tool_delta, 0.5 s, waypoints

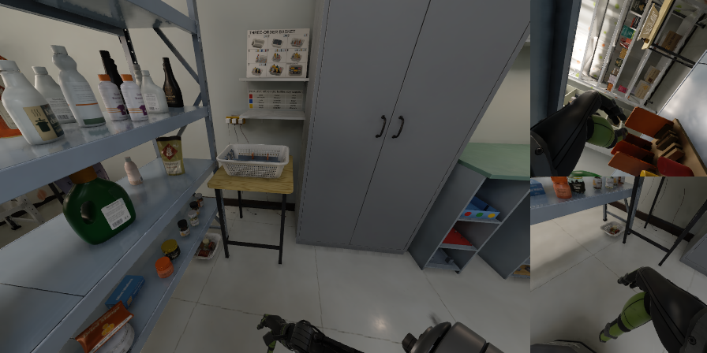R -4 845 280, -40 89 -22, -25 13 96, 96, tips 15 -10 124, 21 99 126, 4 103 125, -13 104 121, -28 103 103. L -808 376 126, -57 73 -39, 82 50 -26, 11, tips 15 -34 124, 24 -60 125, 6 -61 125, -10 -40 66, -21 -39 60. Base. Head -29 29. Camera 1287, 0 48 88, 100 0 0

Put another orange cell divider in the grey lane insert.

R500500500500500500500t500500500i500505498m500500500l501501500 L502492505501500500501t500500500i500500500m500500500r500500500l500500500 B500500500
